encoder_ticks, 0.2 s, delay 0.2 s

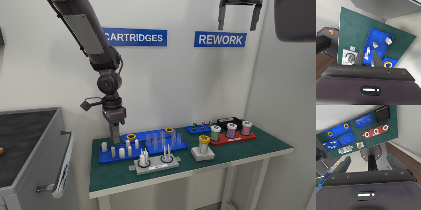R joints 153 -5 -137 100 -25 54 -160, 444 31 495, 0 0 -100, 0 -100 0, 110. L joints 43 77 -81 87 -52 -7 33, 357 478 101, -1 -1 -100, 89 45 -1, 28. Torso joints 923. Base. Camera -216 367 439, 94 -8 -34, -8 -100 2
3792,1991,491,3182,1758,2667,229,110,2538,2925,1124,3034,1453,1970,2420,28,923,0,0,2048

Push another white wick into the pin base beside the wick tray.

3794,1992,491,3185,1758,2666,230,110,2534,2848,1109,2883,1482,2004,2254,28,923,0,0,2048
